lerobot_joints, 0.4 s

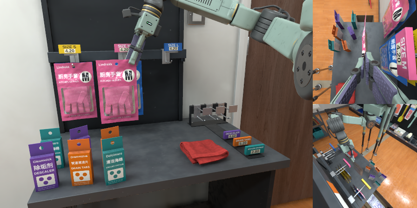R joints 40 101 -68 93 112 -88 160, 739 167 1015, 7 41 -91, 98 -19 -1, 1. Torso joints 603. Base. Camera 48 404 1056, 88 -41 -26, -43 -90 -2
{"j1.pos": 39.9, "j2.pos": 101.0, "j3.pos": -68.1, "j4.pos": 93.4, "j5.pos": 112.3, "j6.pos": -87.7, "j7.pos": 160.5, "grip.pos": 1, "t1.pos": 603.0, "forward.pos": 0.0, "left.pos": 0.0, "turn_left.pos": 0.0}

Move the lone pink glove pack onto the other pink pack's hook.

{"j1.pos": 25.2, "j2.pos": 103.3, "j3.pos": -72.2, "j4.pos": 83.6, "j5.pos": 109.2, "j6.pos": -84.7, "j7.pos": 164.2, "grip.pos": 0, "t1.pos": 603.2, "forward.pos": -0.2, "left.pos": 0.0, "turn_left.pos": 0.0}
